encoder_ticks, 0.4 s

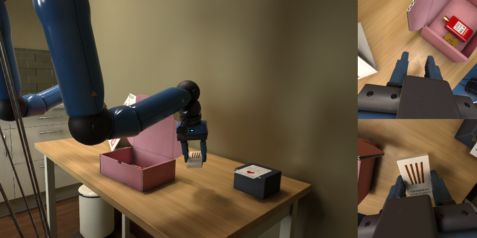R joints 5 4 104 1 -95 -36, 508 -251 122, 24 -1 -97, 49 -86 13, 49. L joints 18 1 107 37 -96 -72, 492 211 157, 33 -52 -79, -87 -49 -4, 34. Torso joints 769. Base. Camera -188 -764 390, 75 64 -16, 65 -76 3
2106,2096,3233,2058,971,1644,49,2255,2058,3264,2467,960,1230,34,769,0,0,2048

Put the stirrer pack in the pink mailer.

1920,2077,3250,2028,904,2034,46,2269,2226,3051,2582,864,913,34,769,0,0,2048
